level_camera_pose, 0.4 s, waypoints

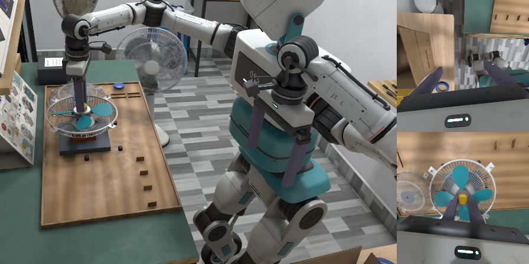R -301 717 1104, 0 100 0, 6 0 -100, 30. L 218 558 696, 0 100 0, -45 0 89, 128. Base. Camera 865, 6 58 81, 99 -10 0
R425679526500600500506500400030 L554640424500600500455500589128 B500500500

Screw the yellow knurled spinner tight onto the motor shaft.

R425680526501600500423500437021
